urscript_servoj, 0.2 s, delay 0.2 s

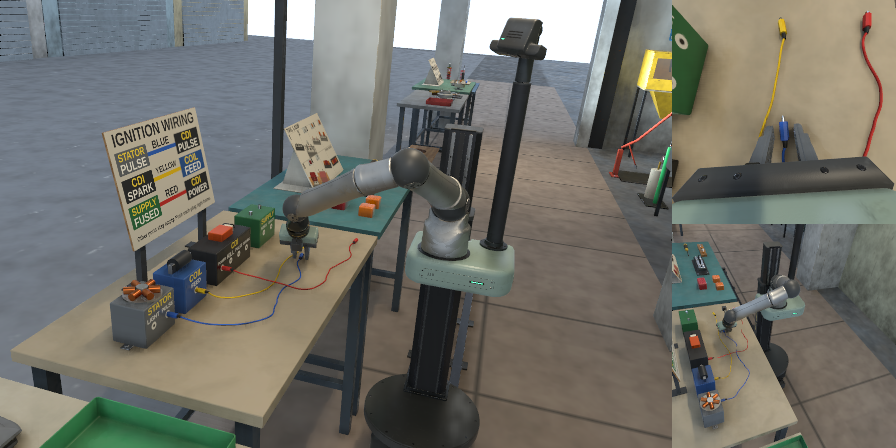R joints 10 60 -65 110 31 50 85, 197 -422 855, -50 -8 -86, -16 99 0, 28. Torso joints 496. Camera 1723 100 1585, -90 -25 -36, -29 96 6
servoj([0.1735, 1.0495, -1.1326, 1.9246, 0.5340, 0.8813, 1.4877])
rq_move(191)
set_torso([0.496])

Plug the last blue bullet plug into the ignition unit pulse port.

servoj([0.1728, 1.0482, -1.1345, 1.9243, 0.5325, 0.8830, 1.4875])
rq_move(255)
